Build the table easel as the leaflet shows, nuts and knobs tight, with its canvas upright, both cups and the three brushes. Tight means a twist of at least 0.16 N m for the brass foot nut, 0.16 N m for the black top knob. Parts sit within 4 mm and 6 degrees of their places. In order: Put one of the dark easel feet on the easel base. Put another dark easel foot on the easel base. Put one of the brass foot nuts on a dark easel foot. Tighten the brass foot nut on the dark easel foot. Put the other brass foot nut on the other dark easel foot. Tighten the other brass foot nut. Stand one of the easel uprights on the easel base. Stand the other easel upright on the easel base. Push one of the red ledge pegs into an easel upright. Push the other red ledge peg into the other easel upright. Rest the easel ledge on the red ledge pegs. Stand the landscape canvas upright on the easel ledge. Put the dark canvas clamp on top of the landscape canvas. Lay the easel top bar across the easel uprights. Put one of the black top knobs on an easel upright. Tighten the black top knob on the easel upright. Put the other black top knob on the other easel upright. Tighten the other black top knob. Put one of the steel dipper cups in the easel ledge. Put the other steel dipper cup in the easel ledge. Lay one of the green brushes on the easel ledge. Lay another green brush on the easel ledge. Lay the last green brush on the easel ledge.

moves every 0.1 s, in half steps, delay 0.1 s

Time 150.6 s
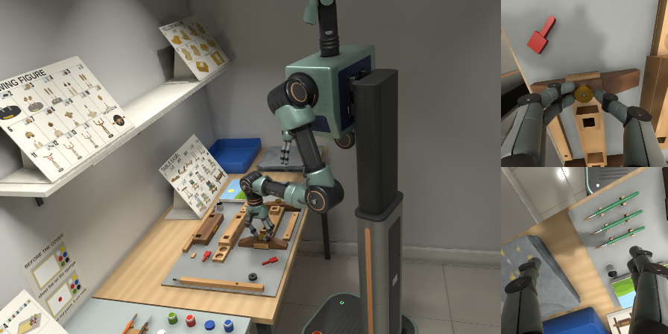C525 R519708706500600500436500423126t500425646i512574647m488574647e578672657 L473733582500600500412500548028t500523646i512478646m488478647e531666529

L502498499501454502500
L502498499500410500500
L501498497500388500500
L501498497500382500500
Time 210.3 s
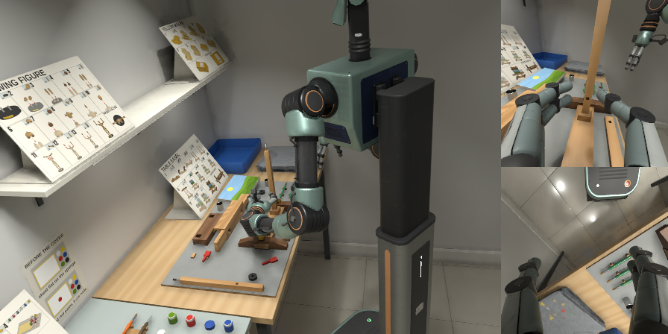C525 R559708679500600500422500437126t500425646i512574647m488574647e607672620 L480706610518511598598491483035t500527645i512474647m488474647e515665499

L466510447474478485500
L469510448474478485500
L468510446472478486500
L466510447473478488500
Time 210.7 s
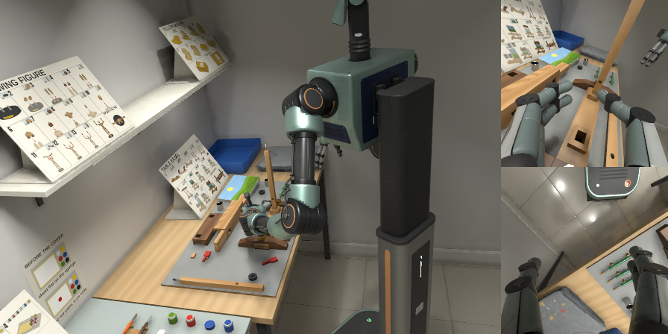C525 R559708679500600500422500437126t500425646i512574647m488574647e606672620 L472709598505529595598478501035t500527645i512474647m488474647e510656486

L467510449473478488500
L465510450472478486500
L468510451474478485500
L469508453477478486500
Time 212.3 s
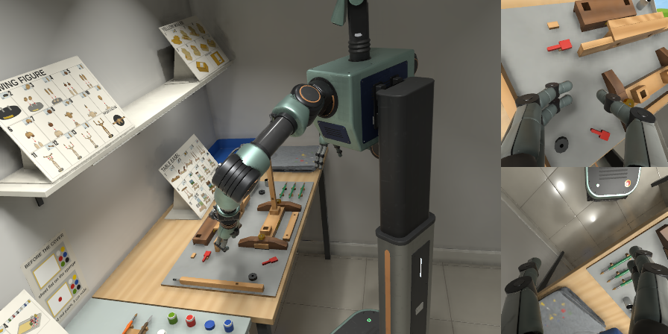C525 R559708679500600500422500437126t500425646i512574647m488574647e606672620 L444719559484587548565473571035t500527645i512474647m488474647e472614476

L465510450472478486500
L463510450472478486500
L465510450472478486500
L465510450473478488500
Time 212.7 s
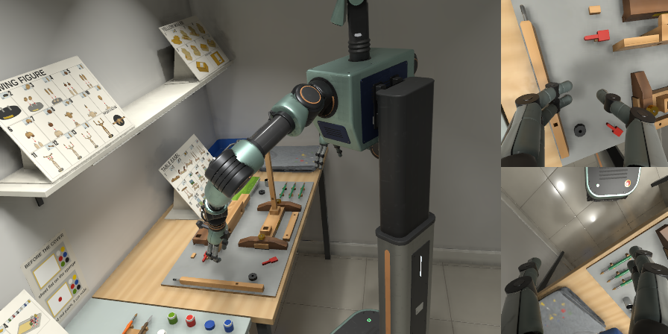C525 R559708679500600500422500437126t500425646i512574647m488574647e607672620 L436722548488596527550482585035t500527645i512474647m488474647e468612479

L465510450473478488500
L466510451472480486500
L471518458477482488500
L477526466483486490500
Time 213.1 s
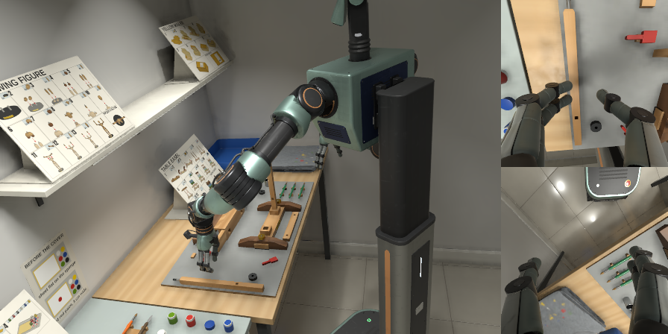C525 R559708679500600500422500437126t500425646i512574647m488574647e607672620 L428725537496600506535495593035t500527645i512474647m488474647e471622479

L489522479489492494500
hold
hold
L504496500499500503500
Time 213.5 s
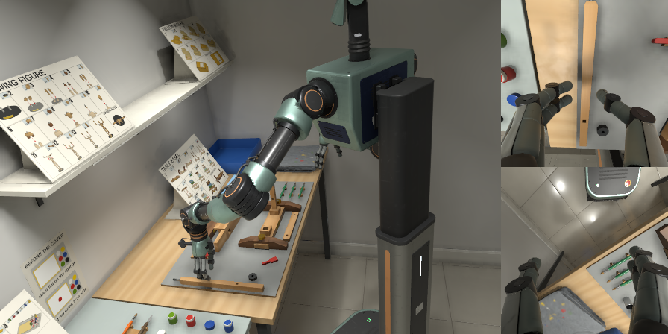C525 R559708679500600500422500437126t500425646i512574647m488574647e607672620 L426729533500600500530500595035t500527645i512474647m488474647e475633483

hold
L502498499
hold
hold
L503516501
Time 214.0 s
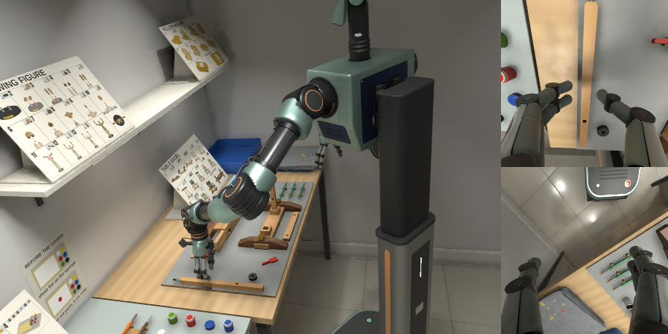C525 R559708679500600500422500437126t500425646i512574647m488574647e607672620 L426729533499600500530501595035t500527645i512474647m488474647e475633483

L506536504502498499500
L506546504
L503544503
L503534501
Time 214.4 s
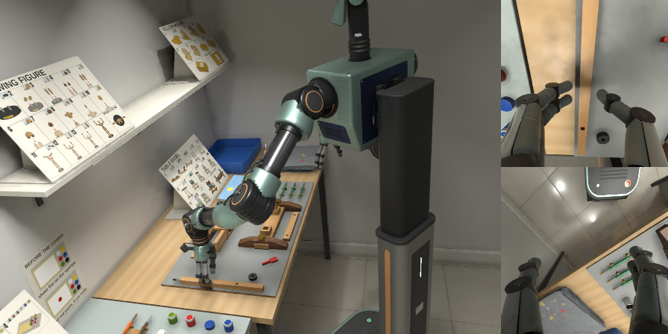C525 R559708679500600500422500437126t500425646i512574647m488574647e607672620 L426736533500600500529500596035t500527645i512474647m488474647e479640486

L504524500
L504512498
hold
hold
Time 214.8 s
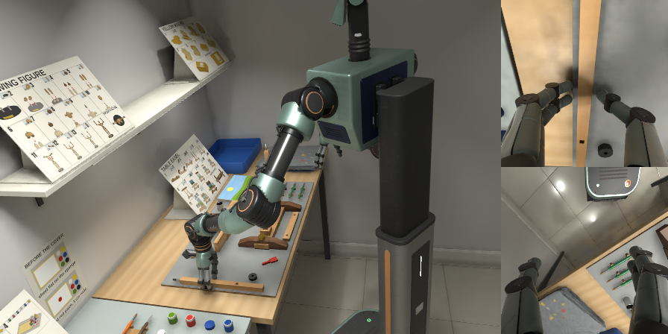C525 R559708679500600500422500437126t500425646i512574647m488574647e607672620 L426742534500600500529500596035t500527645i512474647m488474647e482646490

Lt500497501i500505500m500504500
Lt500489501i500512500m500512500
Lt500489500i500512500m500512500
Lt500497499i500503499m500503499
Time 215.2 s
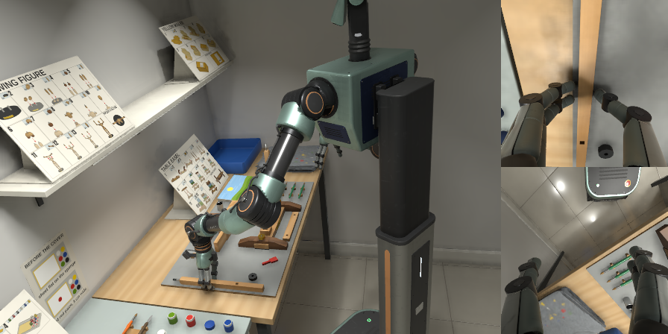C525 R559708679500600500422500437126t500425646i512574647m488574647e607672620 L426742534500600500529500596019t500519646i512483647m488482647e482646490

Lt500490496i500508497m500507497
Lt500484493i500512495m500511495
Lt500479491i500516494m500515494
Lt500480490i500517493m500516494
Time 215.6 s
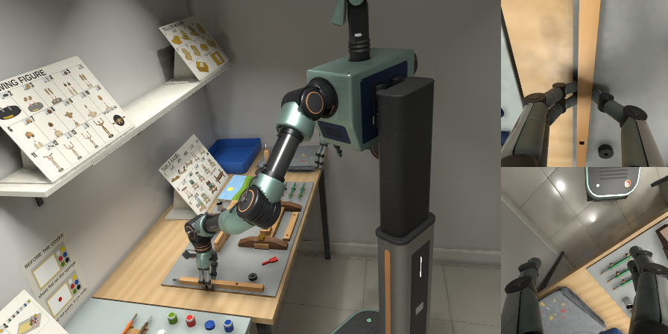C525 R559708679500600500422500437126t500425646i512574647m488574647e607672620 L426742534500600500529500596015t500516645i512484646m488484646e482646490

Lt500480490m500516494
Li500517493
Lt500480491m500517494
Li500518493
hold
L503496501
hold
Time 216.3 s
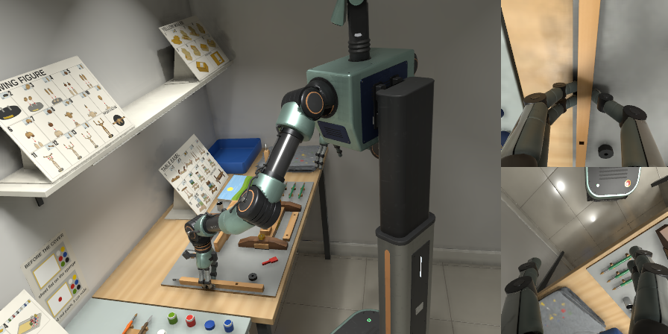C525 R559708679500600500422500437126t500425646i512574647m488574647e607672620 L426742534500600500529500596014t500516645i512485646m488485646e482646490

Lt500481491i500516493m500516493
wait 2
L502470499
L503442503500502500500
L517432514509508501500
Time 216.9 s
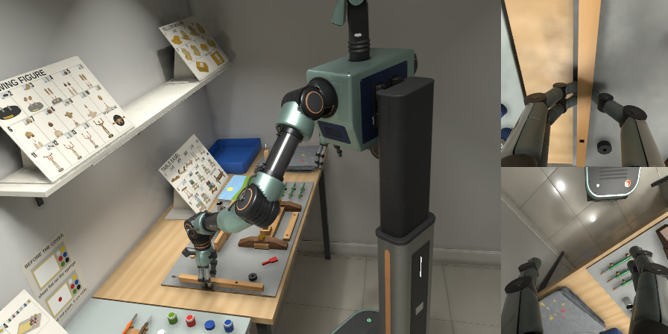C525 R559708679500600500422500437126t500425646i512574647m488574647e607672620 L426738534499600500530500596014t500516645i512485646m488485646e481644488

L536434528520512500500
L552450541527516502500
L561466550531518502500
L562474554534520503500
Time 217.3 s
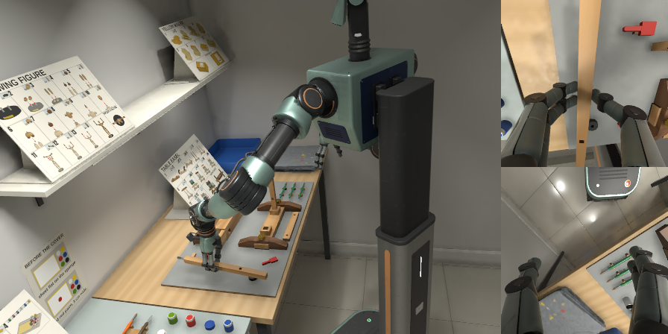C525 R559708679500600500422500437126t500425646i512574647m488574647e607672620 L435726542499598518540484590014t500516645i512485646m488485646e473623478

L560476553534520503500
L559476551534520503500
L558474549535520505500
L555472546533520505500
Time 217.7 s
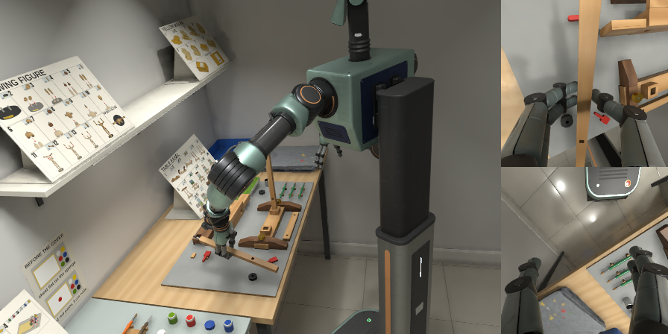C525 R559708679500600500422500437126t500425646i512574647m488574647e607672620 L446722553500592538552467579014t500516645i512485646m488485646e469613478

L554472544533520505500t500482492i500515494
L551474541531518506500
L546476535527516508500
L542476532525516507500
